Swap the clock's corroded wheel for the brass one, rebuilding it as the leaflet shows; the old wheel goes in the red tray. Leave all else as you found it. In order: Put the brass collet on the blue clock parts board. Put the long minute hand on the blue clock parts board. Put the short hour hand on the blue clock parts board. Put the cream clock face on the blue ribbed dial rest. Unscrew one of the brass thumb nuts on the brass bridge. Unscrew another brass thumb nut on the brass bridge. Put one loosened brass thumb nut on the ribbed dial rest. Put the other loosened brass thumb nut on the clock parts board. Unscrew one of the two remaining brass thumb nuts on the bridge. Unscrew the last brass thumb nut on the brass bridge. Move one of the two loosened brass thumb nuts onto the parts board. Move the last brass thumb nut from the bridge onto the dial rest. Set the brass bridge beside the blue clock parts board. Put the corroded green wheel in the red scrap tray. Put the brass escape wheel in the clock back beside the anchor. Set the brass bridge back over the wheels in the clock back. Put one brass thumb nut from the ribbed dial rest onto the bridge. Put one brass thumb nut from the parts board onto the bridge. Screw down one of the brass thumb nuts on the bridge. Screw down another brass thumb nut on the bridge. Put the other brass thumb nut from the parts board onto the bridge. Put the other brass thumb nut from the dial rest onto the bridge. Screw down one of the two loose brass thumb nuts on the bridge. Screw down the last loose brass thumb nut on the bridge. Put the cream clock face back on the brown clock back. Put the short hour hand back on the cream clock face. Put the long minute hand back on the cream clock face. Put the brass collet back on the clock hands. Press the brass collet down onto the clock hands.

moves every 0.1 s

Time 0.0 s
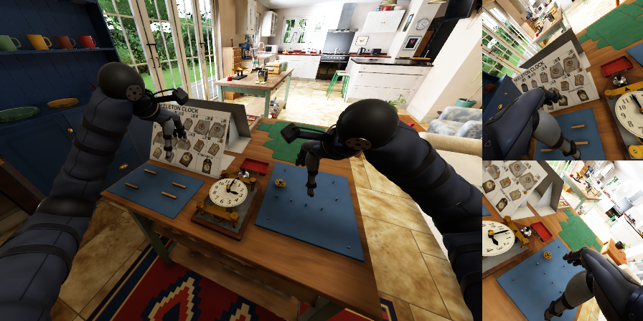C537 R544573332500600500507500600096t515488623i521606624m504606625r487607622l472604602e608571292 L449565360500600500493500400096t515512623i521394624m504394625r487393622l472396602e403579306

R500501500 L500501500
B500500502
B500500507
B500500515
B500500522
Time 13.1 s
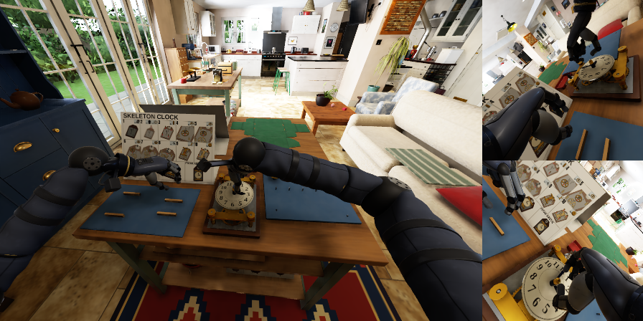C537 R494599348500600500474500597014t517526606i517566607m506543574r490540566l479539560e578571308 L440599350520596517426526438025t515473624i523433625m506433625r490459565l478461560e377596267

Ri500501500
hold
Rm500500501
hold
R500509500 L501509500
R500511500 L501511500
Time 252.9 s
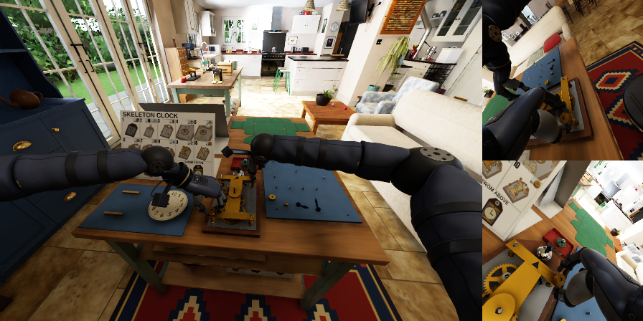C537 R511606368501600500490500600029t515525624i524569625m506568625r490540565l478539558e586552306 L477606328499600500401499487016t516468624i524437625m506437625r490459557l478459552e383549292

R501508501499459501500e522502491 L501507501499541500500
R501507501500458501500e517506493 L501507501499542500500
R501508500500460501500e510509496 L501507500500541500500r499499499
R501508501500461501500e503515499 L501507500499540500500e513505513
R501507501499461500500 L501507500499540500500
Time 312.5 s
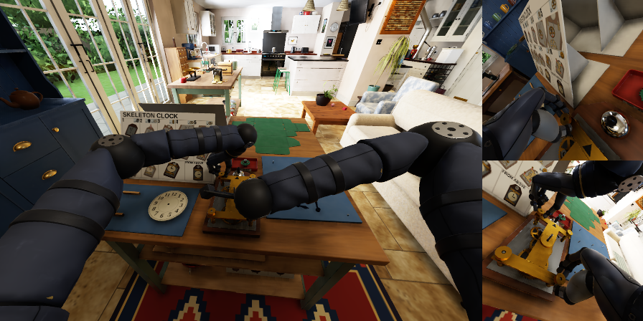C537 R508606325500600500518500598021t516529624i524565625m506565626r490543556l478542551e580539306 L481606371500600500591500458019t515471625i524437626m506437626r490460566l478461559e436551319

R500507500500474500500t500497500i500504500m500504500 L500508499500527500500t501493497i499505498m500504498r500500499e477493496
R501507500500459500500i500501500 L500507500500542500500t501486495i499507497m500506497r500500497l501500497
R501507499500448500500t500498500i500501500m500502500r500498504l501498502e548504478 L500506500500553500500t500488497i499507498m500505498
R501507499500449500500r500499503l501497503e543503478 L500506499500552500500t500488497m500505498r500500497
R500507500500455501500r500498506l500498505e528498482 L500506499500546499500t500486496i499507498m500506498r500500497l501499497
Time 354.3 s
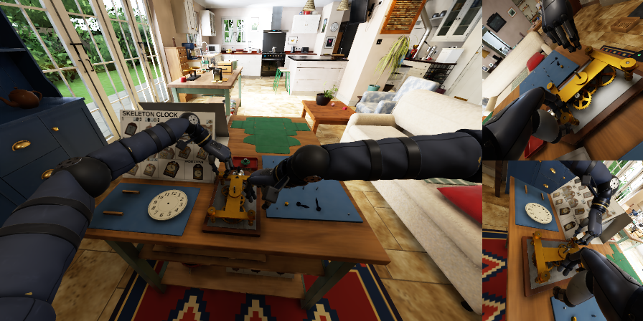C537 R513597328500600500430500571029t515525624i524569625m506568625r490540566l479539560e606532290 L481606371501600500404500527015t516469624i524437625m505440625r490457556l478458551e417562315

L501506497499521501500t493483494
L501506497499513500500
Lt500484495i499512497
L499506496500502501500
Lt503484495m501502499
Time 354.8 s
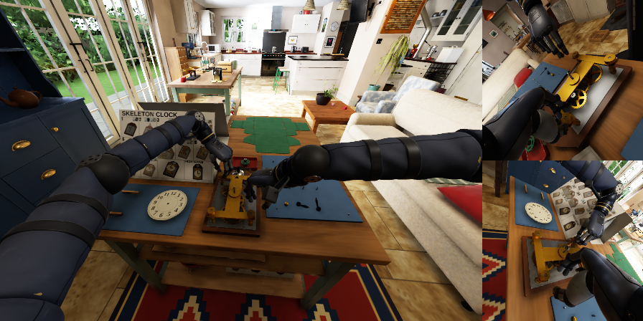C537 R513597328500600500430500571029t515525624i524569625m506568625r490540566l479539560e606532289 L481606371501600500411501545012t509467623i525438625m505443624r490457556l478458551e424562317

hold
Re504515503 Lt504485495m501501499
Re507530505
Re506537506 Lt504486497i497510497m500501500
Re505536505 Lt505486496
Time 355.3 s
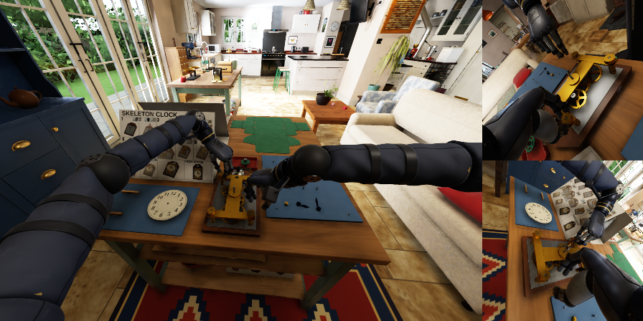C537 R513597328500600500430500571029t515525624i524569625m506568625r490540566l479539560e608542291 L481606371501600500411501546013t509468624i524438625m506441625r490457556l478458551e424562317

Re504535504 Lt506484496
R499507499500499500500e501536504 Lt506486496i499508497m500502499
Re499536504 Lt506488497i499507497m500501499
Re497536503 Lt506490498i499506498
Re496537502 Lt507490498i499507498
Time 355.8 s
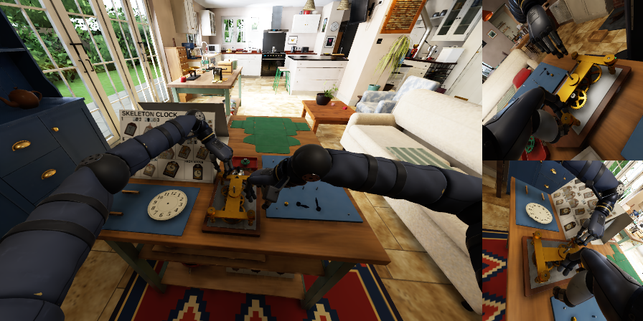C537 R513597328500600500429500571029t515525624i524569625m506568625r490540566l479539560e609561293 L481606371501600500411501546014t510469624i523438625m506440625r490457556l478458551e424562317

Re492538502 Lt507486496i499509497m500502499
Re489536502 Lt508484495m500503499
Re491528501
L498507497t508484495i499509497
Lt509482495i498511497m500504499
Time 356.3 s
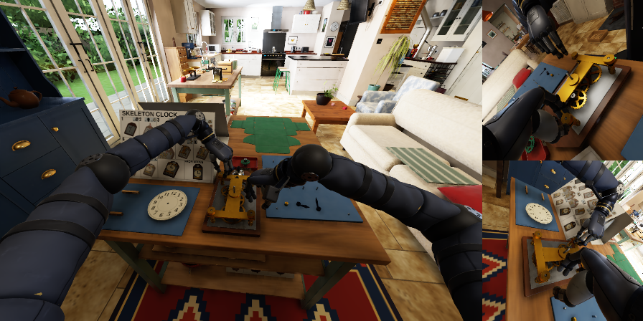C537 R513597328500600500429500571029t515525624i524569625m506568625r490540566l479539560e605577293 L481606371501600500411501546014t510468624i523438625m506440625r490457556l478458551e424562317

Lt509481494i498511496
hold
Ri500499500m500499500e501496498 Lt509484495i499510496e498496499
R492502500501499501500t500504500i500495500m500495500 Lt505492498i500505499m500501499
R479495502503496504500m500495500 Lt499500500i500500501m500499500
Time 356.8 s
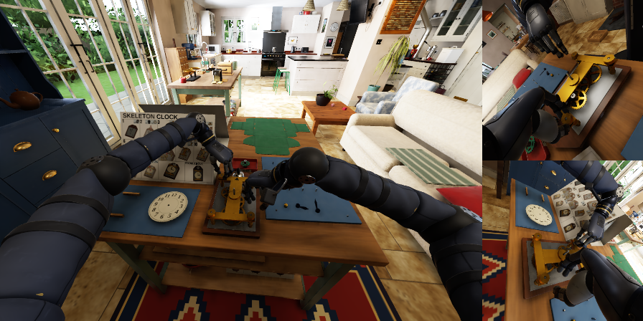C537 R512599328499600500429499570026t515526624i524567625m506567625r490540566l479539560e604578294 L481608371501600500411501546014t511469624i524438625m506441625r490457556l478458551e424563317

R466492504504493506500t500504500i500495500m500495500 Lt500501500i499498500m500498500
R457492507505492508500t500504500 Lt501502500i499497500m500497500
R453498508505492508500t501503499i499498499m500498499l500500499 L498504499t502503500i500495500m500496500
R452504508505492508500t501512496i499494498m500494497r500501498l500501498 L499499500t503505500i500495500m500492500r500501502l500501501
R453507508505492509500t500503499i500498499m500498499r500501500l501500500 L500494500t503504500i501496500r500501504l500501503
